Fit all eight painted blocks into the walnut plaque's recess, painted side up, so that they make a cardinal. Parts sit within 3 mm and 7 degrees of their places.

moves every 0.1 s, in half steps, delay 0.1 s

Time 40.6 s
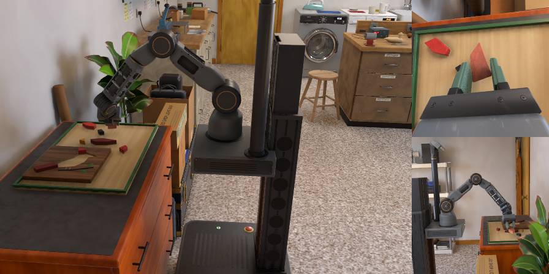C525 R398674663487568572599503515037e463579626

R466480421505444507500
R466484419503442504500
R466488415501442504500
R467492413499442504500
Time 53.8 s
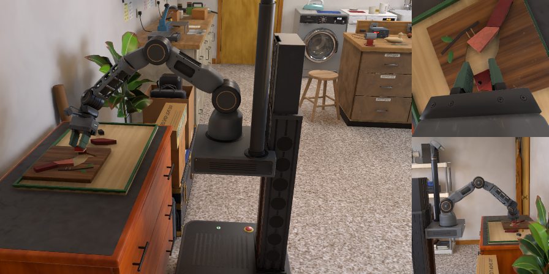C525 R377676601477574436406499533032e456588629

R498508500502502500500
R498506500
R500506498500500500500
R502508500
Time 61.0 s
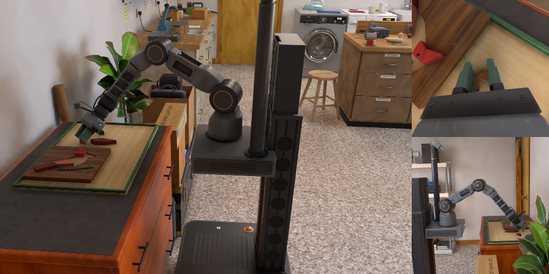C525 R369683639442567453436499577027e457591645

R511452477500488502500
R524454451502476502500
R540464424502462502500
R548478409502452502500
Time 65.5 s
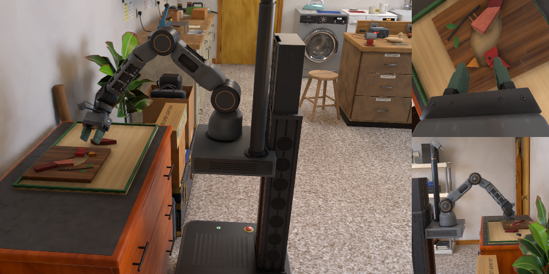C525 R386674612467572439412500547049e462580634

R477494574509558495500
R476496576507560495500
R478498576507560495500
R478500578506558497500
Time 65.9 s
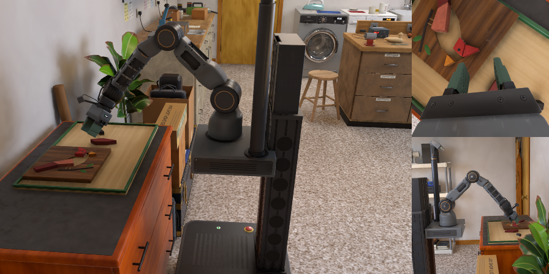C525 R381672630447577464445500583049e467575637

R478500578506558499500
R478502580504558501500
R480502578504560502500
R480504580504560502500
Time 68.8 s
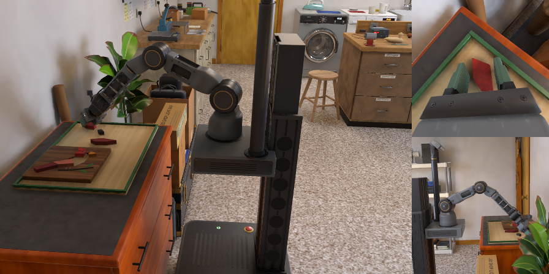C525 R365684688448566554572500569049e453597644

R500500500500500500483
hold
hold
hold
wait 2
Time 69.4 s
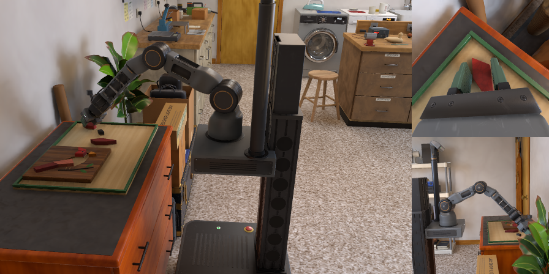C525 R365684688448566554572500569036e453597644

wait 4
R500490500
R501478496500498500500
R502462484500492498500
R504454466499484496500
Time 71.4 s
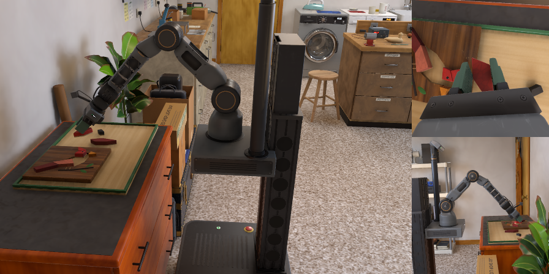C525 R373670625436574480469499595036e467575630

R518510385495440507500
R518512389493440507500
R516516403493448505500
R514516421493458505500
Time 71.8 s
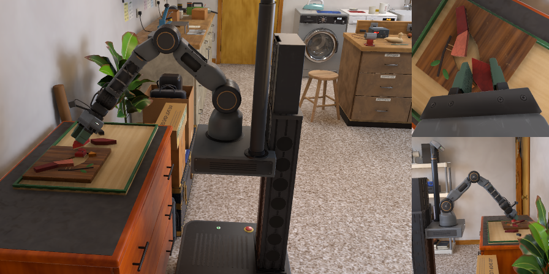C525 R377672602447569452432499574036e463578625

R511516445495470505500
R508514467498482502500
R502510484498492500500
R501504494498496500500
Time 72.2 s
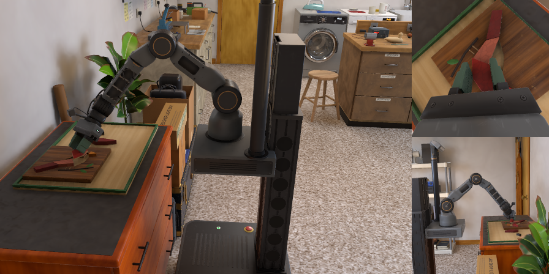C525 R379675591455567441420499560036e461582623

hold
hold
hold
R500504500
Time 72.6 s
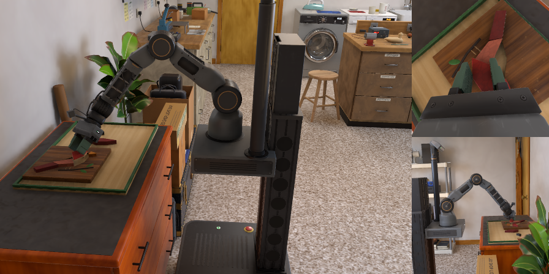C525 R379675591456566440419500559036e461582623

R500506500
R500508500500502500500
R500508502
R500508500
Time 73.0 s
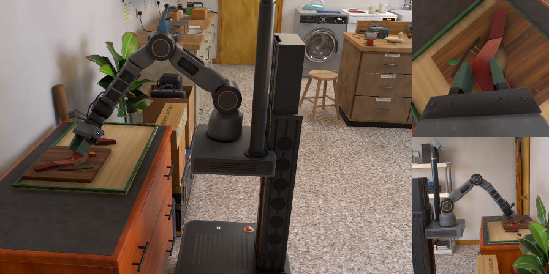C525 R379677591455566440420500559036e460583623

R500506500
R500506500
R500510500
R500510500
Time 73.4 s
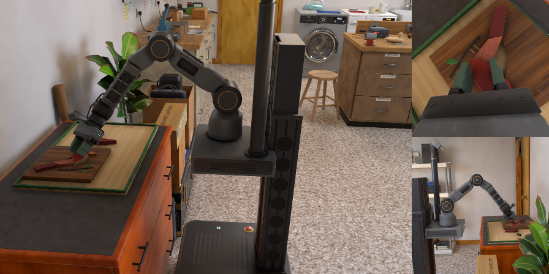C525 R379678591455566440420499559036e459583623

R500510500
R500508500
R500508500
R500506500
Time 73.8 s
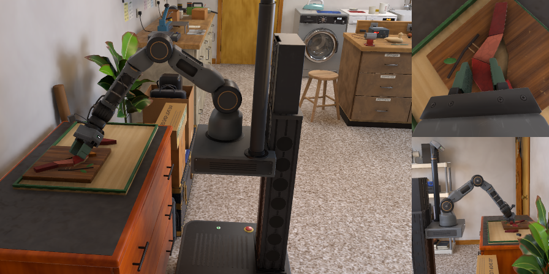C525 R379680591455567440420500559036e458584623

R500506500
R500506500
R502506500
R502504500
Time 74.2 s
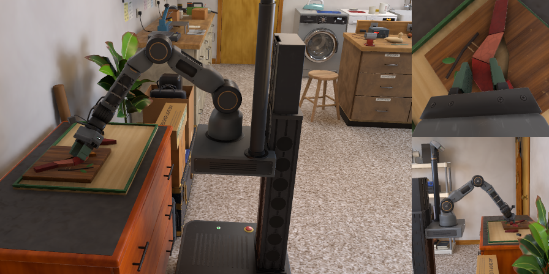C525 R379681591455566440420500559036e458585623

hold
hold
R500500500500500500510
R500500500500500500505
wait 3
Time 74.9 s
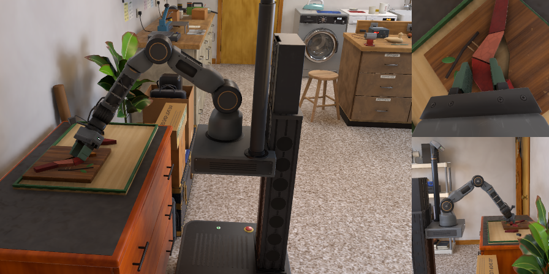C525 R380682591455567440420500559039e458585623

hold
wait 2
R500492500
R500480502502502500490
R500470516502510496500
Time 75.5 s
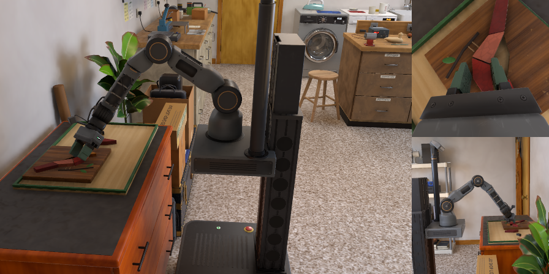C525 R379680591455567441420499560041e459584623

R500464532503522492500
R501470553505538489500
R502480567506550487500
R503488575506556487500
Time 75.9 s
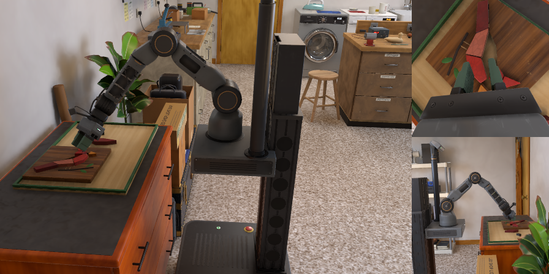C525 R380674599448571452433502575031e463579624

R502494577506558487500
R502496577505558489500
R502498579505558491500
R504500579505558493500
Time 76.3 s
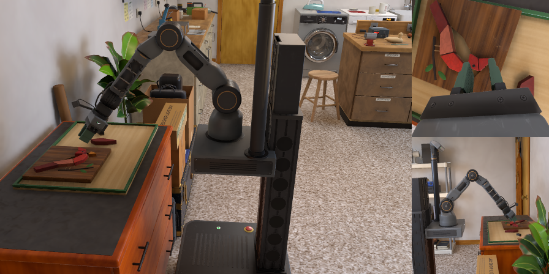C525 R380673616440577478470504595031e468574626

R506500577505558495500
R507502573504556497500
R505504573504554499500
R505506573506554501500
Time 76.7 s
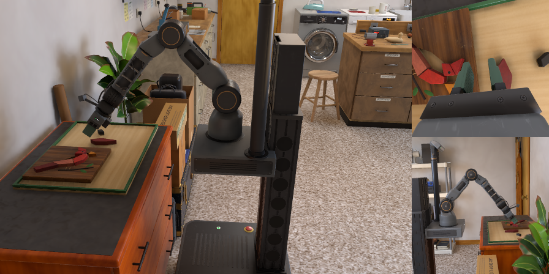C525 R382673634440580509516501599031e470572627

R507506575506556503500
R506506577505558505500
R506506577507558507500
R509508576507556507500
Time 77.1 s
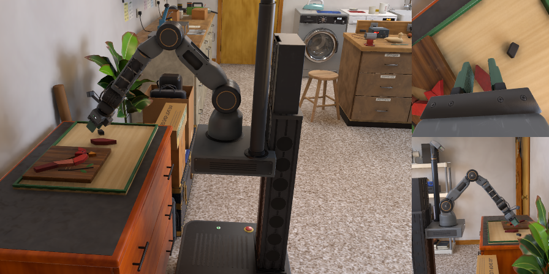C525 R383675650447577536555499583031e467575629

R509510574507554509500
R508512564507548509500
R506512551507538507500
R504510533505526505500
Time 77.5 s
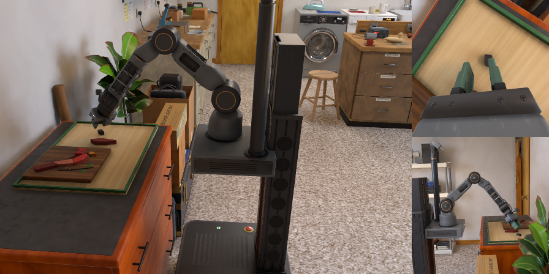C525 R385677664459572556580500559031e463579631

R503508521504516502500
R501504510502508502500
hold
hold
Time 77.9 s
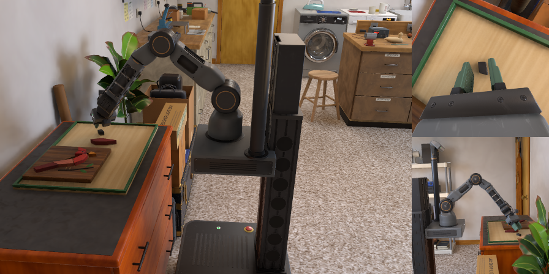C525 R385678667462570560585500553031e461581631

hold
R497506508
R492512515
R490518515
R493518511
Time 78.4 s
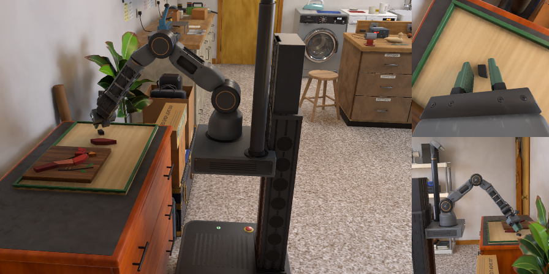C525 R384680669462570560585500553031e460583633

R497518506
R498514504
R498510502
R500508500
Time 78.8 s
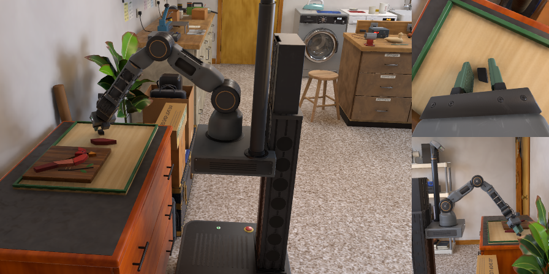C525 R383683670462570560585500553031e458586633

hold
hold
R500500500
R500500500500500500484
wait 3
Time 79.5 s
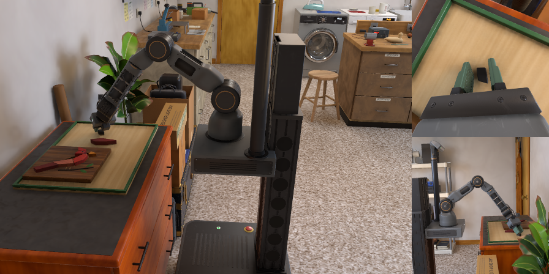C525 R383684670462570560585500553026e458586633

hold
hold
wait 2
R500490500
R500480500
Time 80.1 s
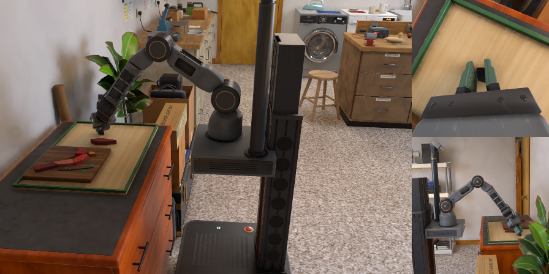C525 R383684670462570560585500553018e458586633

R501468494495508505500
R500464486489520511500
R501466478482532518500
R501474474477540523500
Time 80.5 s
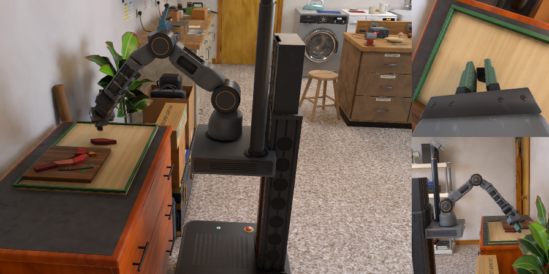C525 R383676667465572559591511541018e461581632

R502482472473546525500
R500486470473546525500
R500490468473546523500
R502492468471546523500
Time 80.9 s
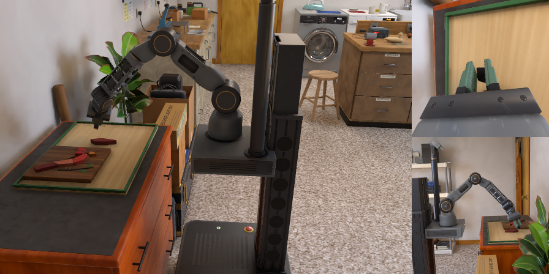C525 R384673660470578555594532505018e462580629

R502494470471548521500
R502494470471548519500
R502496468471548519500
R502496470472548517500
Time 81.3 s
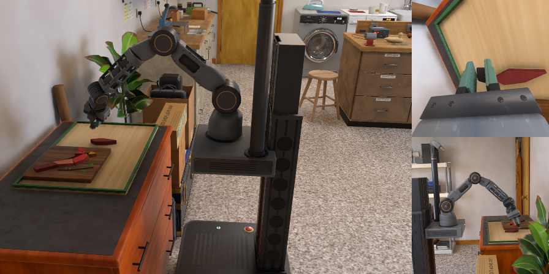C525 R384672654477585547584542465018e463579628

R502498470472548517500
R500498468472548515500
R502498468472550513500
R502498468472550513500
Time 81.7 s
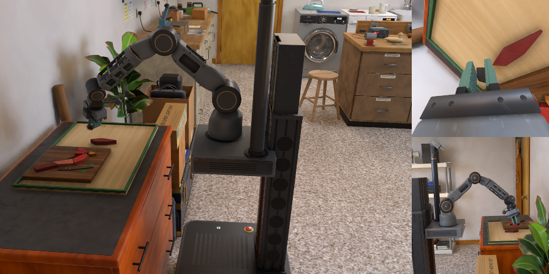C525 R384672648482591538563540434018e463579627

R502500468470550510500
R500500468471550508500
R500500468471550506500
R502500468471550506500
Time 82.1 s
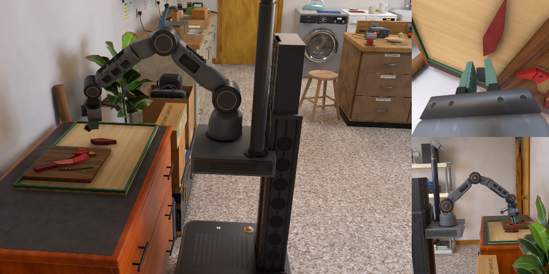C525 R385671640487597522526525407018e463579627

R502500468471550504500
R500500468469550502500
R500502466470550500500
R502502466470550498500
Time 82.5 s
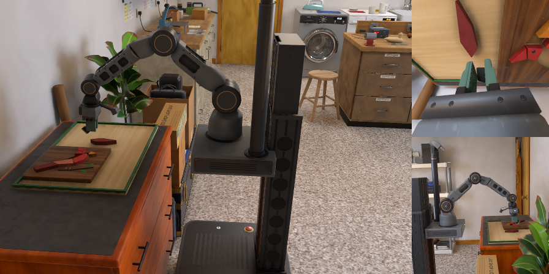C525 R385672633490599505489504401018e463579628

R500502466470550496500
R500502468470550494500
R500500468471550492500
R502500466469550492500
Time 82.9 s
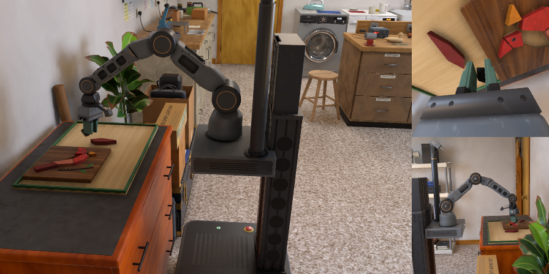C525 R385672625493599486454485413018e462581629

R500502466469548490500
R500502466469548488500
R500502466470548484500
R502502466468546482500
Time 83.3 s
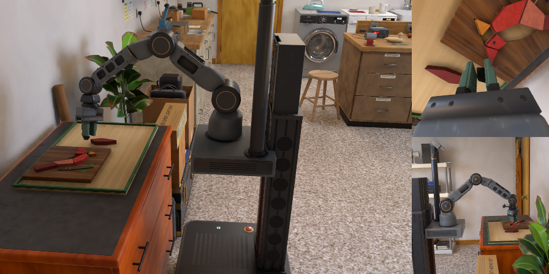C525 R385672618494594467425474440018e461582630

R500502468468546482500
R500502468468546480500
R500502466469544478500
R500504466469544478500
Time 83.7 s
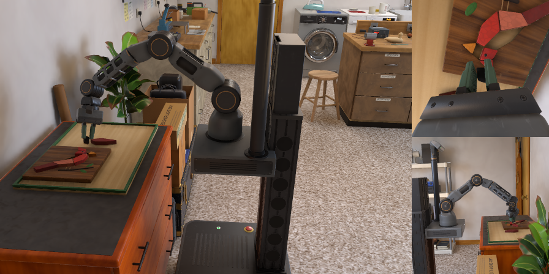C525 R385672611493585448406477475018e459584631

R500504468471542476500
R500504470471540474500
R499506474475532477500
R499508480480524483500
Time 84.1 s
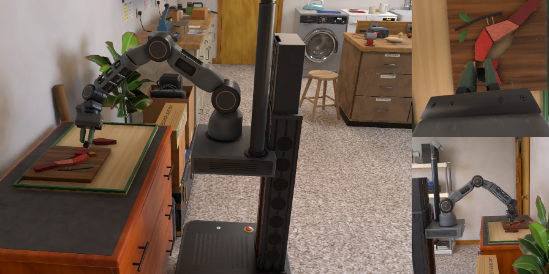C525 R385673604491574434400493506018e457586632

R500506486487516488500
R501504492491510493500
hold
R500502500498502498500
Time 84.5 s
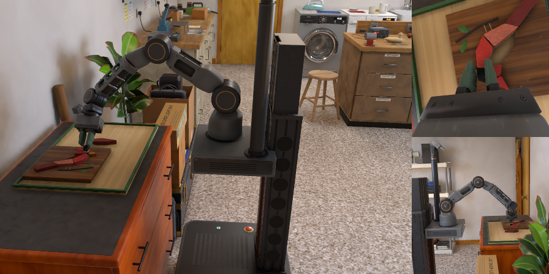C525 R385674602489570429401499515018e457587632

hold
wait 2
R500502500
R500506500502502500500
R500508500
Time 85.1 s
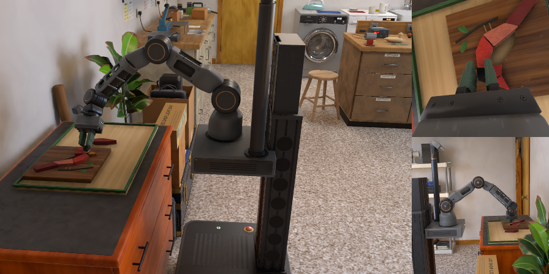C525 R385675602489570429401500515018e456588632

R500506500
R500506500
R500506500
R500508500
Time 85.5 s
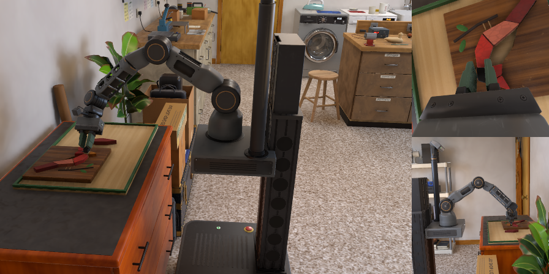C525 R385676602489571430401500516018e456588632

R500510500
R500510500
R500510500
R500508500
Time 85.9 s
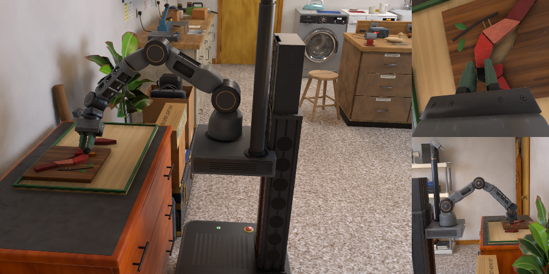C525 R385678602489571430401500516018e455590632

R500506500
R502506500
hold
hold
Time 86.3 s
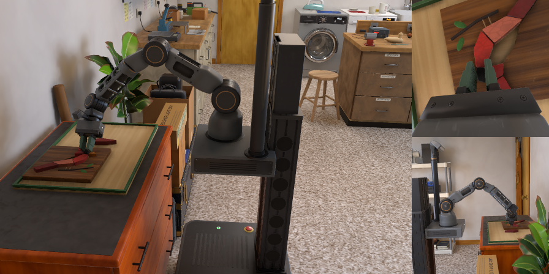C525 R385680602489571430401500516018e455590632

R500500502
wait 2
R500500500500500500510
R500500500500500500506
hold
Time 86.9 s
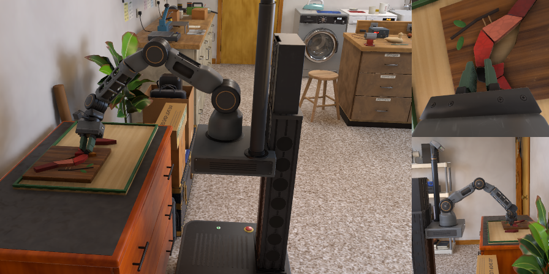C525 R385680603489571430401500516018e455590632

hold
hold
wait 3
R500492500
R500482500500498502522
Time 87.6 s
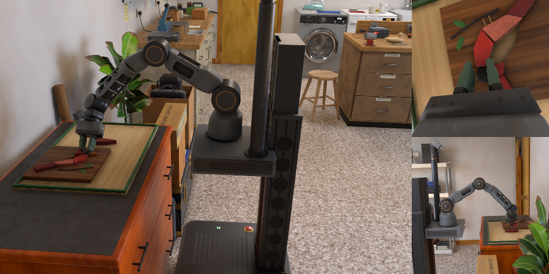C525 R385680603489571430401500516024e455590632

R501474508505492507500
R504474517512484514500
R505480527520472521500
R506490535525464523500
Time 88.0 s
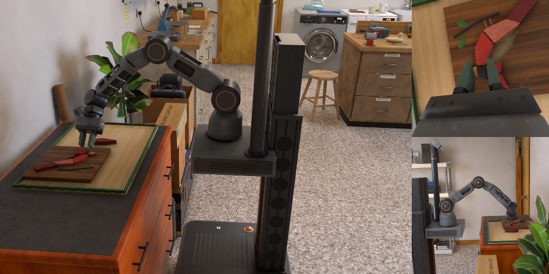C525 R386675605489574433401492507034e458586632

R503496539527460526500
R505500539527458524500
R507504539528458522500
R507506541526456521500
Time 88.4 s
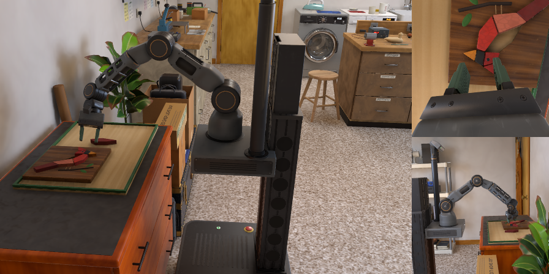C525 R387674613493584446406476475046e459584633

R507506541526456519500
R505508539526454517500
R505508537526454515500
R507508539527454513500
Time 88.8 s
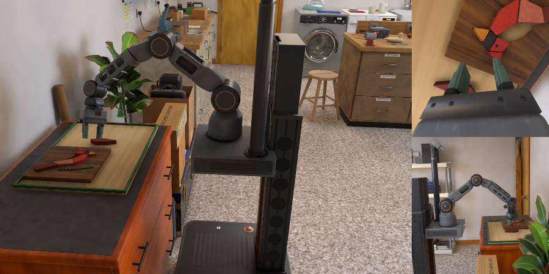C525 R388676621495592461424471441046e460583633

R507508541525452513500
R505510541525452511500
R505510539525452509500
R507510539523452507500
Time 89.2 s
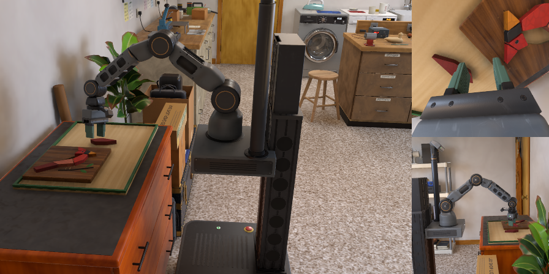C525 R389678629497597475448477418046e460583633

R507510539524450505500
R505512539522452503500
R504510533520460501500
R503508527516470500500
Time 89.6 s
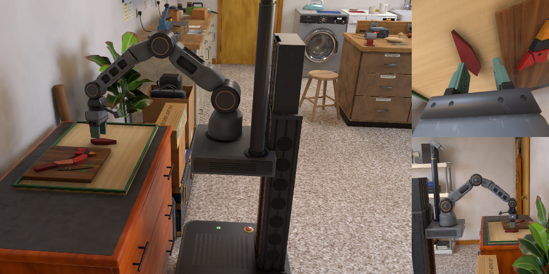C525 R391680638499600493486493401046e460583633

R502506516510480499500
R503504508506488499500
R501502504
R500500500500498500500
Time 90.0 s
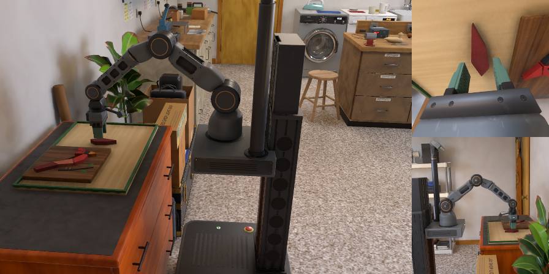C525 R391681642500600500499500400046e460583633

R500500500
hold
hold
R500506500
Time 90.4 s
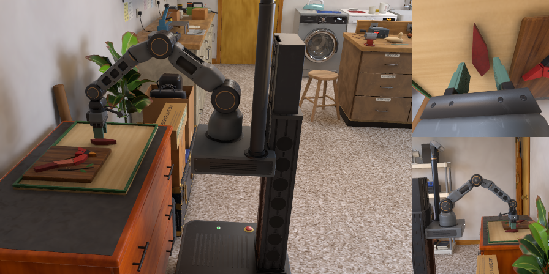C525 R391681642500600499500499400046e460583633

R500512500
R500516500
R500516500
R500516500
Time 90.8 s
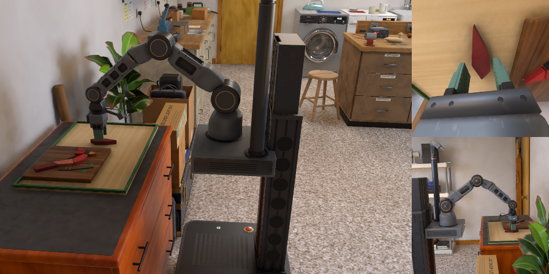C525 R391684642500600499500499400046e459585634

R500516500
R500512500
R500508500
hold
